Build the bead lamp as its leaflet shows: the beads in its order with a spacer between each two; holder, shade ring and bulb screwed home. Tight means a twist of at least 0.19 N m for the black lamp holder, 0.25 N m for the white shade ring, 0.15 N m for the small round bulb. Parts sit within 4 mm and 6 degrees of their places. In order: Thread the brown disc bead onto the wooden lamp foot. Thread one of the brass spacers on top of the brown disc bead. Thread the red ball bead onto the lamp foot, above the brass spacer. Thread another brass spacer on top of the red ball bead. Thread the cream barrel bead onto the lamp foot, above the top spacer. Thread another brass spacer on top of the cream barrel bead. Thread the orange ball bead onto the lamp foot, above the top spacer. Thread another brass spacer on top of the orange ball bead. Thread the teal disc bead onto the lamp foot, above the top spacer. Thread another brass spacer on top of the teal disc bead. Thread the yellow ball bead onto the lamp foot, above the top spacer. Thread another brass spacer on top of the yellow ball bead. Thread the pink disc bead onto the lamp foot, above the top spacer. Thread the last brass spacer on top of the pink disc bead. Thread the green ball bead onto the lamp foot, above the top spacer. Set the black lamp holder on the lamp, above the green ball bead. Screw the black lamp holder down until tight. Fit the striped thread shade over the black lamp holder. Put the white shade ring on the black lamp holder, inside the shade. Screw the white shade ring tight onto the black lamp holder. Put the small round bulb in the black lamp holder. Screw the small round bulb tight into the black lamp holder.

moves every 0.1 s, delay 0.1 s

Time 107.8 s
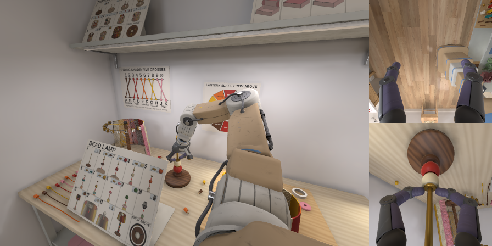C519 R490607414478591536415500448019t500481630i500517630e547523357 L373573178500600500536500593126t500575646i500426647e420502150 E431519

Rt500497500i500504500
Rt500494500i500506500
Rt500494500i500508500
hold
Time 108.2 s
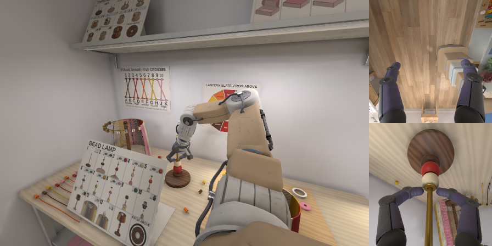C519 R490607414478591536415500448025t500478630i500520631e547523357 L373573178500600500536500593126t500575646i500426647e420502150 E431519

hold
hold
hold
R502497498
R504493493
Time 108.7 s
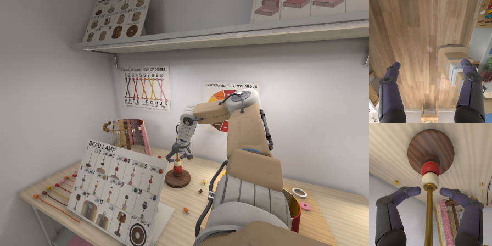C519 R490607414478591536415500448035t500474630i500525631e547523357 L373573178500600500536500593126t500575646i500426647e420502150 E431519

R508488486
R512483480
R514481477
R513483479
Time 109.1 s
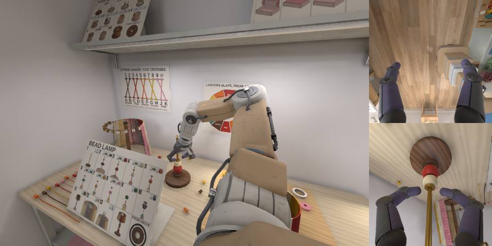C519 R493603409478591536415500448035t500474630i500526631e551519354 L374573178500600500536500593126t500575646i500426647e420502150 E431519

R510487485
R505493492
hold
hold
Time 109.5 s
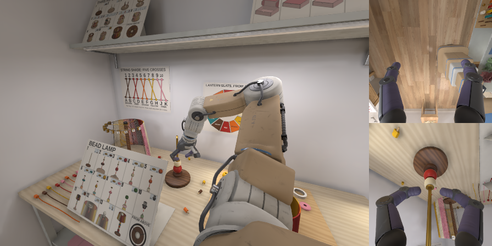C519 R497598403478591536415500448035t500474630i500526631e556515349 L373573178500600500536500593126t500575646i500426647e420502150 E431519

hold
hold
R502498499 B501501500
R504498500 B502502500
R506498500 B504503500
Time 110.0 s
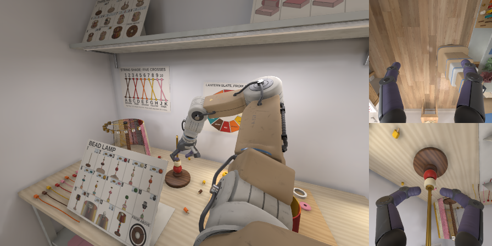C519 R497598403478591536415500448035t500474630i500526631e555515349 L373573178500600500536500593126t500575646i500426647e420502150 E431519

R508498501 B506505500
R509498502 B507507500
R511498503 B508508500
R513498503 B510508500
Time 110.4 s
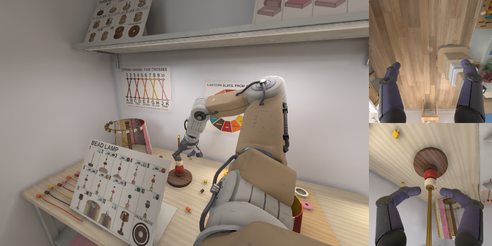C519 R500598404478591536415500448035t500474630i500526631e557514348 L373573178500600500536500593126t500575646i500426647e420502150 E431519

R514498504 L501499499 B511509500
R514499505 B511510500
R515498504 B511510500
R516498504 B512511500
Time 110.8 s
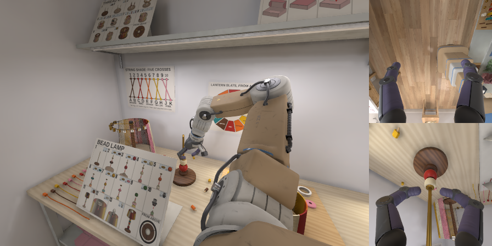C519 R506598406478591536415500448035t500474630i500526631e560514346 L373573178500600500536500593126t500575646i500426647e420502150 E431519

R515498504 B512511500
R515498504 B511510500
R515498504 B511510500
R514499504 B510509500
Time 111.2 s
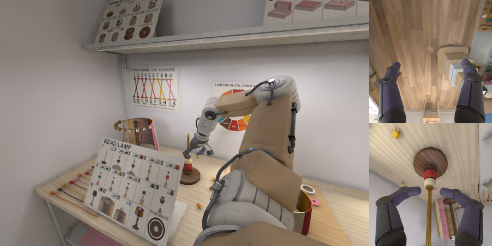C519 R512598409478591536415500448035t500474630i500526631e563514345 L373573178500600500536500593126t500575646i500426647e420502150 E431519

R511498503 B509508500
R510498502 B508507500
R508498501 B507506500
R507498501 B505505500
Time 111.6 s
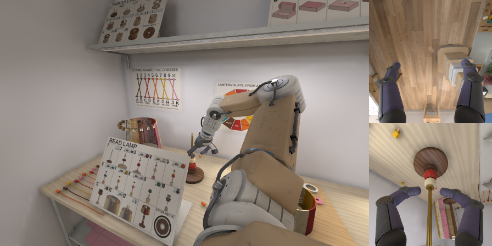C519 R517598411478591536415500448035t500474630i500526631e564514343 L373573178500600500536500593126t500575646i500426647e420502150 E431519

R505498501 B503503500
hold
R502499499
hold
